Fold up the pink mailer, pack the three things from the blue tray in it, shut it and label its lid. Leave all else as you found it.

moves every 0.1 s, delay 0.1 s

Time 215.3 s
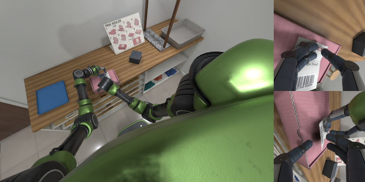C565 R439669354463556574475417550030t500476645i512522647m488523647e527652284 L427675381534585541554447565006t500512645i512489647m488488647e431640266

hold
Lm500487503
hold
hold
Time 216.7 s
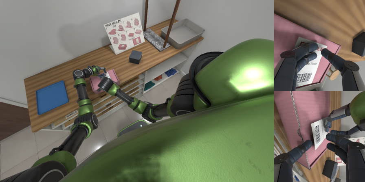C565 R439670355463556574475417550030t500476645i512522647m488523647e527652284 L427675381534585541554447565007t500512645i512489646m488488647e431640266

R539486495 L503490492
R550482493 L510490476
R555479491 L516495465i500489503m500495501
R556478491 L515503469i500495501m500505498
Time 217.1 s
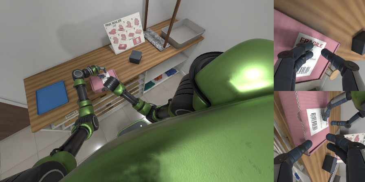C565 R453665352463556574475417550030t500476645i512522647m488523647e537654278 L430672375533585541554447565018t500512645i512476650m488478650e434643260

R549481492 L509510482i500499500m500509497
R532488495 L503515493i500502499m500509497
L501517498i500503499
Li500501500m500503499
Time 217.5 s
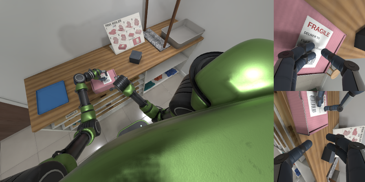C565 R465660351463556574475417550030t500476645i512522647m488523647e544655275 L431675372533585541554447565008t500512645i512486647m488487647e435646257

R501500501 Li500498502
hold
hold
Li500492504
Li500491504m500497501
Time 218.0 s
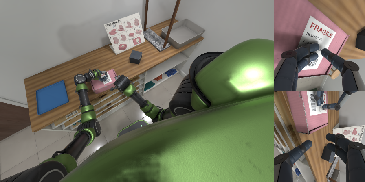C565 R466660351463556574475417550030t500476645i512522647m488523647e544655275 L431676372533585541554447565004t500512645i512492645m488491645e435646257

Lm500496501
Li500490504m500496502
Li500489504m500495502
L502502500
L502493500i500488504
L505487493i500488505m500495503
L512487477i500489504m500496502
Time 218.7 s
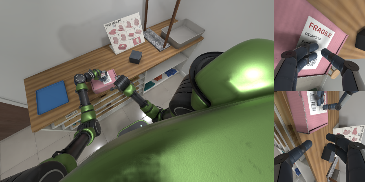C565 R466660351463556574475417550030t500476645i512522647m488523647e544655275 L432675371533585541554447565007t500512645i512488647m488488647e435646257

L517493466m500501500
R501499497500500500500 L514502471i500504498
L508509484i500508497m500503499
L503514495i500508497m500502499
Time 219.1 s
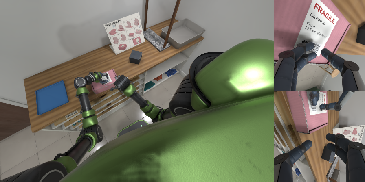C565 R466660351463556574475417550030t500476645i512522647m488523647e544655275 L436674363533585541554447566009t500512645i512484649m488487648e438649249

L501514500i500505498
R500500501
hold
Lm500497501
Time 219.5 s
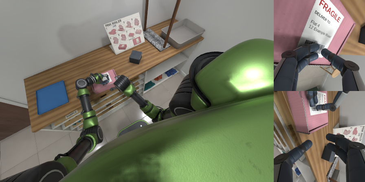C565 R466660351463556574475417550030t500476645i512522647m488523647e544655275 L436676363533585541554447565003t500512645i512492645m488492645e439650248

Li500495502
Li500494503m500495502
Lm500494502
Li500493503
Li500492504m500493503
Li500491504m500493503
L501504499m500492503
Li500490504m500492503
Lm500492503
Li500489504m500491503
hold
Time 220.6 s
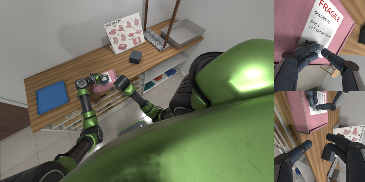C565 R466660351463556574475417550030t500476645i512522647m488523647e544655275 L436676363533585541554447565004t500512645i512491646m488491646e438649248

Li500488504m500490503
Rt500498500i500503500m500502500 L501504499t500503500i500485504m500487503
Rt500489500i500511500m500511500 L501494499t500511500i500475503m500477502
Rt500481500i500519500m500519500 L500482498t500519500i500463501m500466501
Rt500479500i500522500m500522500 L495473493501501500500t500523500i500456498m500458498
Rt500485500 L489470485503502502500i500461495m500464496
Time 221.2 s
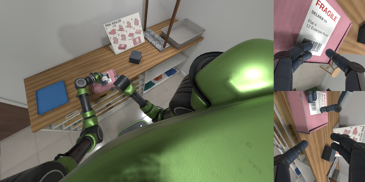C565 R466660351463556574475417550063t500459646i512539647m488539647e544655274 L436672362533585541554447565050t500530645i512463647m488462647e438649248

L481470474506504503500i500480496m500488498
Rm500503499 L473472464508505505500i500507501m500508501
L468476457510507506500i500517503m500515502
L465479454510507507500i500516502m500512501
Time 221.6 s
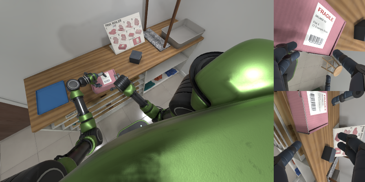C565 R466660351463556574475417550079t500452646i512547647m488547647e544655274 L428663352532583546560445558067t500538645i512453646m488455646e438651243

L465481452511507507500
L464482452511507508500i500505500m500503500
L464482452511508508500i500502500
L464482453510508508500
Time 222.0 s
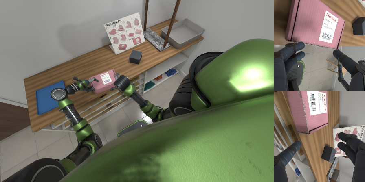C565 R466660351463556574475417550079t500452646i512547647m488547646e544655275 L418657339529580553568444547060t500539645i512461646m488461646e438652237

L473486465508506505500
L485492479504503503500
hold
hold
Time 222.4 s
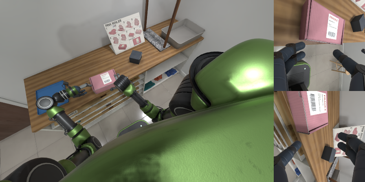C565 R466660351463556574475417550079t500452646i512547647m488547646e544655275 L410653329528577558574444538059t500539645i512462646m488462646e437653232

hold
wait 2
R501499498
hold
hold
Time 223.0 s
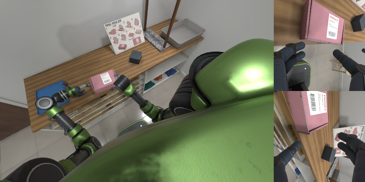C565 R466660351463556574475417550079t500452646i512547647m488547646e544655275 L410653328528577558574445539059t500539645i512462646m488462646e437653232

R501499499
hold
hold
hold
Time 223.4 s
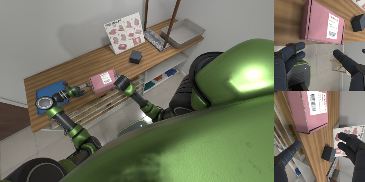C565 R466660351463556574475417550079t500452646i512547647m488547646e544655275 L410653328528577558574445539059t500539645i512462646m488462646e437653232

hold
hold
hold
hold
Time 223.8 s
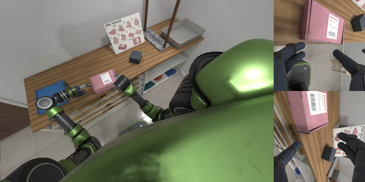C565 R466660351463556574475417550079t500452646i512547647m488547646e544655275 L410653328528577558574445539059t500539645i512462646m488462646e437653232

done
